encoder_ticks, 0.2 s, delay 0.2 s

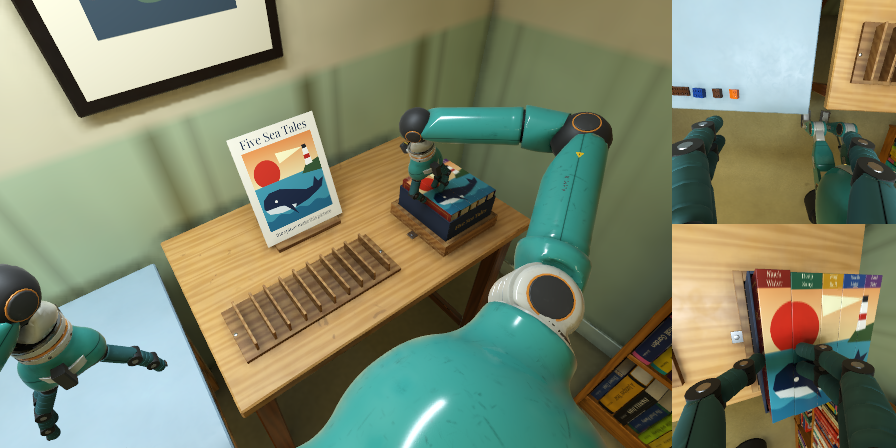R joints 140 94 -109 106 92 -94 127, 490 -432 134, 1 -34 -94, 0 -94 34, 32, tips 0 -29 146, 12 21 146, -12 21 146. L joints 143 110 -82 123 -60 106 -42, 359 345 240, 0 0 -100, 0 -100 0, 126, tips 0 75 145, 12 -74 147, -12 -74 147. Torso joints 354. Base. Camera -28 170 783, 61 -37 -70, -56 -83 -5
3643,3118,810,3256,3090,981,3488,32,0,-29,146,12,21,146,-12,21,146,3674,3294,1112,3451,1363,3260,1571,126,0,75,145,12,-74,147,-12,-74,147,354,0,0,2048

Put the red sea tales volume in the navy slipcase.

3657,3114,825,3251,3099,948,3487,42,0,-33,146,12,29,147,-12,28,147,3674,3295,1112,3451,1363,3259,1570,126,0,75,145,12,-74,147,-12,-74,147,354,0,0,2048
